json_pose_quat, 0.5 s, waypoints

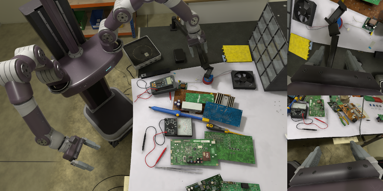R 503 -291 912, 69 35 -63, 64 -71 31, 94. L 449 523 888, 33 8 -94, -59 -76 -27, 68. Camera 856 -207 1777, -42 29 -86, 69 72 -9
{"right": {"position": [0.503, -0.291, 0.912], "rotation": [0.013, -0.819, -0.381, -0.429], "gripper": 0.094}, "left": {"position": [0.449, 0.523, 0.888], "rotation": [0.094, -0.926, 0.335, -0.147], "gripper": 0.068}}

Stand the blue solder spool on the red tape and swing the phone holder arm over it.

{"right": {"position": [0.503, -0.291, 0.911], "rotation": [0.014, -0.819, -0.381, -0.429]}, "left": {"position": [0.406, 0.478, 0.949], "rotation": [0.091, -0.925, 0.338, -0.146], "gripper": 0.082}}
